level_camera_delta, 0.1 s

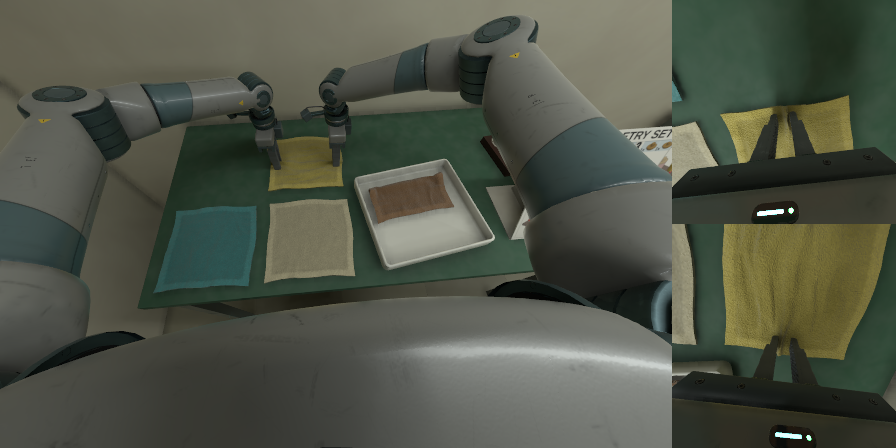R 0 630 570, 0 100 0, -6 0 100, 22. L -203 631 556, 0 100 0, -7 0 100, 22. Base. Head -7 63. Camera 646, 0 89 45, 100 0 0

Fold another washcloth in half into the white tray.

R501502499500500500492 L500502500500500500492 B500500500
